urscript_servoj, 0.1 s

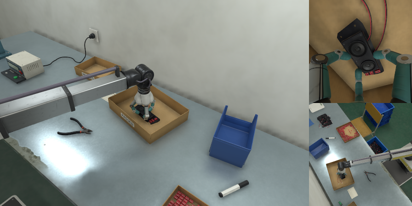R joints 20 209 214 0 -89 47, 866 -289 770, 1 0 -100, 39 -92 1, 51, tips 0 -33 136, 34 21 136, -27 9 132. Torso joints 537. Camera 175 -826 1546, 64 44 -62, 59 -81 3
servoj([0.3405, 0.209, 0.214, 0.0010, -1.5621, 0.8274])
rq_move(163)
set_thumb([0.000, -0.033, 0.136])
set_index([0.034, 0.021, 0.136])
set_middle([-0.027, 0.009, 0.132])
set_torso([0.537])

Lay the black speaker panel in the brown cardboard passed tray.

rq_move(189)
set_thumb([0.000, -0.030, 0.136])
set_index([0.022, 0.013, 0.133])
set_middle([-0.022, 0.012, 0.134])
